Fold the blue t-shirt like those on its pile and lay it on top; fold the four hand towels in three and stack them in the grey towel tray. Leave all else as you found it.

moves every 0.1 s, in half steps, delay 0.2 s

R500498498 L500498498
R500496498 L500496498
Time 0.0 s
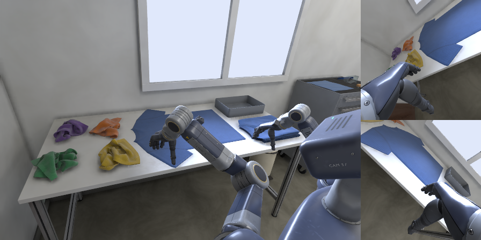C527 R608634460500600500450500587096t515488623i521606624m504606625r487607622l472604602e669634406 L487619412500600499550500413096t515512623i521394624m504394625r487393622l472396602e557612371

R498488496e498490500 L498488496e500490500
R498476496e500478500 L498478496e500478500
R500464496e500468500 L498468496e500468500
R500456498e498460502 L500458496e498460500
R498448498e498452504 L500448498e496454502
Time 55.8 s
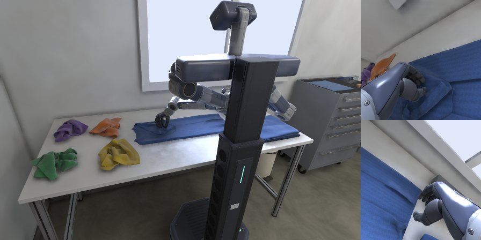C527 R584640578500600500468500595036t515521624i521572625m504573625r487572622l472575609e657614514 L476664549500600500570500429012t515466624i521440625m504440626r488439622l472437609e562595500

L506500492e506472510
L514500484e512496484
L524498474e521500466
L531500467e525492462
L535500467e527484460
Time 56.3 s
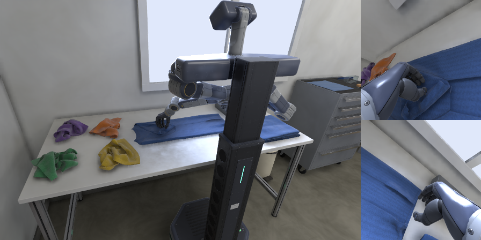C527 R584640578500600500468500595036t515521624i521572625m504573625r487572622l472575609e657614514 L479664547500600500570500429012t515466624i521440625m504440626r488439622l472437609e564589499

L535500467e525482460
L533500467e523480460
L533500467e521480460
L532500469e517480464
L530500472498500500500e513480468
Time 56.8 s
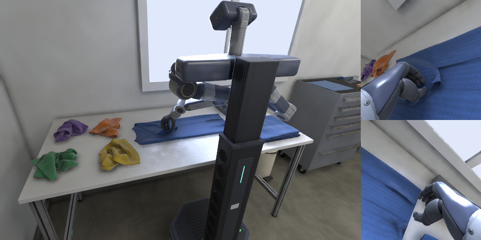C527 R584640578500600500468500595036t515521624i521572625m504573625r487572622l472575609e657614514 L488664538500600500570500429012t515466624i521440625m504440626r488439622l472437609e571584488

L528500476e514472476
L526500476e510472480
L524500478e512472478
L524500480
L522500480
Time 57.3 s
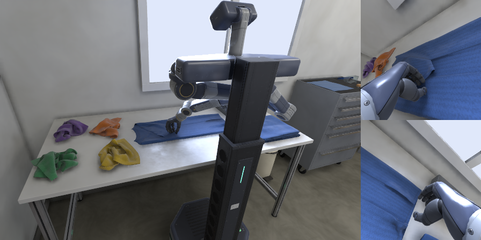C527 R584640578500600500468500595036t515521624i521572625m504573625r487572622l472575609e657614514 L497665532500600500570500429012t515466624i521440625m504440626r488439622l472437609e575578480

L518498482
L516490484500504500500
L516480488500510500500
L514468490500514498500
L510460492500516500500
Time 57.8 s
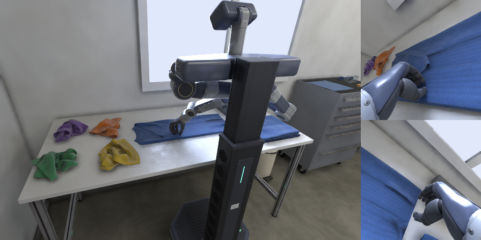C527 R584640578500600500468500595036t515521624i521572625m504573625r487572622l472575609e657614514 L502663527500600500569500427012t515466624i521440625m504440626r488439622l472437609e576573472

L508460498500516500500
L506462504500514500500
L504464506500514500500
L502464510500514498500
L500464514500514500500
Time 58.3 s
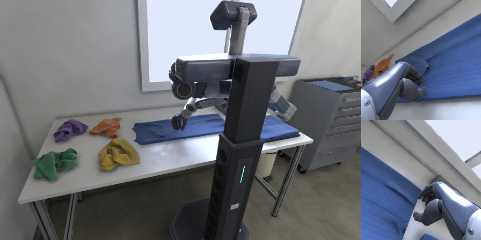C527 R584640578500600500468500595036t515521624i521572625m504573625r487572622l472575609e657614514 L505653527500600500558500418012t515466624i521440625m504440626r488439622l472437609e577569467

L498466518500514500500
L496468520500514500500
L494470522502514500500
L494474520502510498500
L494480514500506498500
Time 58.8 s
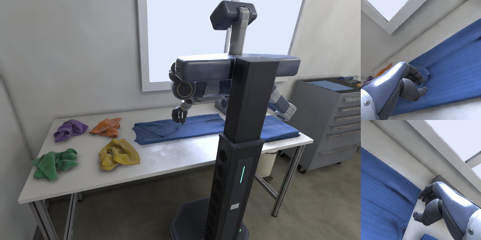C527 R584640578500600500468500595036t515521624i521572625m504573625r487572622l472575609e657614514 L505644532500600499546500411012t515466624i521440625m504440626r488439622l472437609e577568471

L496490508500504500500
hold
hold
hold
R500500494500494500500
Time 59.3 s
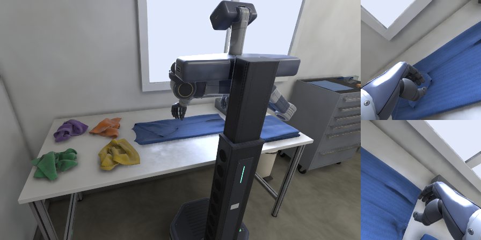C527 R584640578500600500468500595036t515521624i521572625m504573625r487572622l472575609e657614514 L504640536500600499542500409012t515466624i521440625m504440626r488439622l472437609e577568474

R502502492500488500500
R504504488500482500500
R506506482500478500500
R506506480500474500500
R508506480502472500500
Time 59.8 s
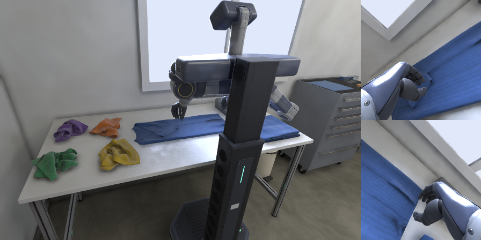C527 R585641576500600500456500590036t515521624i521572625m504573625r487572622l472575609e660611510 L504640536500600500542500409012t515466624i521440625m504440626r488439622l472437609e577568474

R508508480500470500500
R506508478500470502500
R506508478500470502500
R508508480500472500500
R508506480500472500500
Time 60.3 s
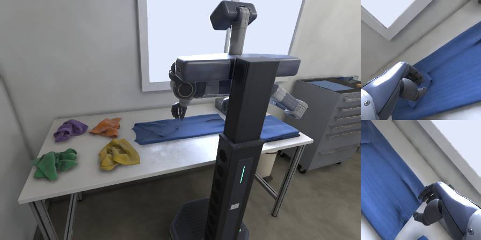C527 R587644570499600500433499574036t515521624i521572625m504573625r487572622l472575609e666604503 L504640536500600500542500409012t515466624i521440625m504440626r488439622l472437609e577568474

R506506480500470500500
R506508480500470500500e518470494
R506508478502472500500e514472494
R506508478502472500500e510480492
R508508478500470500500
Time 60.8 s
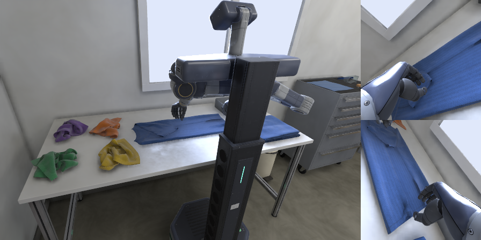C527 R590646565499600501415499553036t515521624i521572625m504573625r487572622l472575609e670596501 L504640536500600499542500409012t515466624i521440625m504440626r488439622l472437609e577568474

R508508480500470500500
R508508480500470500500
R506508480500470500500
R506506480500472502500
R506508478500472500500
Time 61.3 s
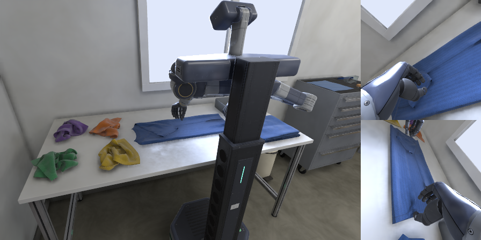C527 R592649560499600501404499527036t515521624i521572625m504573625r487572622l472575609e671593500 L504640536500600500542500409012t515466624i521440625m504440626r488439622l472437609e577568474

R506508478500470500500
R506506480500472500500
R506506484500476500500
R506504486500480500500
R504504488500486500500
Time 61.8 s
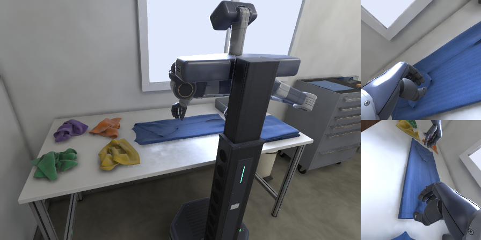C527 R594651555498600500400498501036t515521624i521572625m504573625r487572622l472575609e672593501 L504640536500600500542500409012t515466624i521440625m504440626r488439622l472437609e577568474

R500502492500492500500
hold
hold
hold
R500498498 L498498498
L500496506502500500500
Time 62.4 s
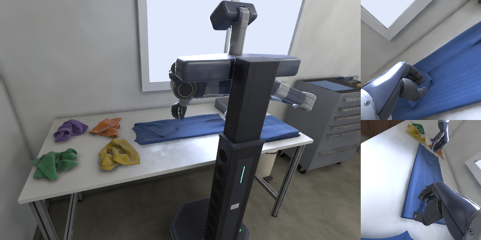C527 R594652554498600500400498494036t515521624i521572625m504573625r487572622l472575609e671593502 L504640536500600500542500409012t515466624i521440625m504440626r488439622l472437609e577568474

L500494518506498498500
L501492532510498498500
L503486546514498496500e498518510
L505482558516496496500e496524510
L507476570520496494500e496526514
L509470582524496494500e494530516
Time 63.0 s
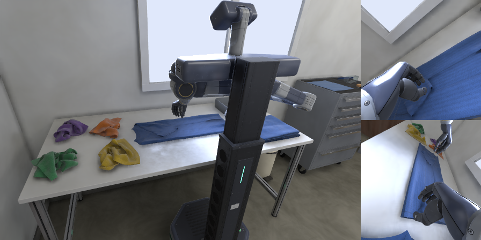C527 R594651554498600500400498494036t515521624i521572625m504573625r487572622l472575609e671593502 L505638545502600508543506410012t515466624i521440625m504440626r488439622l472437609e576571477

L513464590526498494500e490538518
L520458598526500492500e488546520
L524452602528502490500e486546524
R498498498 L532448604530504490500e482548524
L542446605528506490500e476558524
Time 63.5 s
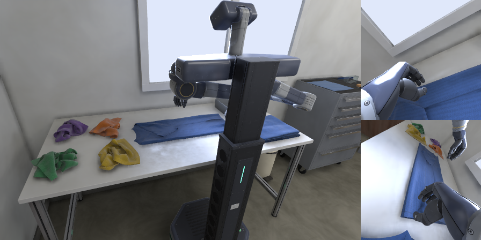C527 R594651554498600500400498494036t515521624i521572625m504573625r487572622l472575609e671593502 L509628571508595529546523414012t515466624i521440625m504440626r488439622l472437609e573581484

L556446603526510490500e472560524
L572450595524514490500e468560523
L587456585522518490500e466560519
L603464572520522490500e462560517
L619474556516526492500e460558513
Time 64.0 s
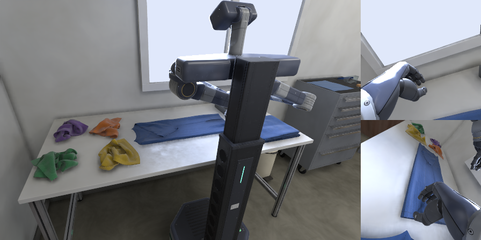C527 R594651554498600500400498494036t515521624i521572625m504573625r487572622l472575609e671593502 L525614600521585549541538417012t515466624i521440625m504440626r488439622l472437609e565597490

L635486536510530492500e460556507
L646496518508534494500e460552505
L654506498504536496500e462546503
L656510481502538498500e464538505
L649514468500540500500e466532509
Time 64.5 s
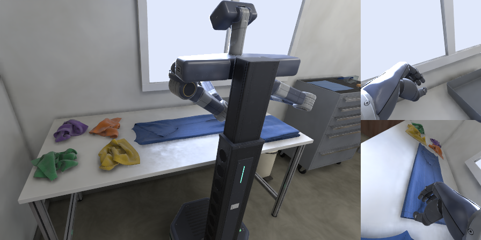C527 R594651554498600500400498494036t515521624i521572625m504573625r487572622l472575609e671593502 L562610612540578548520544413012t515466624i521440625m504440626r488439622l472437609e555611492

L637514460500540504500e468524515
L621512458502540508500e470516522
L605508458502538512500e472506528
L587508461502536516500e473500534
L569510465504536520500e473496540
